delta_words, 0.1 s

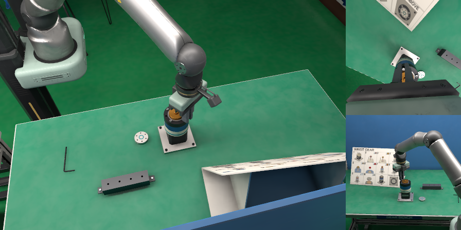R 33 680 516, 0 100 0, -64 0 -77, 7. Camera 827, -1 79 61, 100 2 0

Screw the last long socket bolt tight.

R left 2 near 2 cw 26 close 7
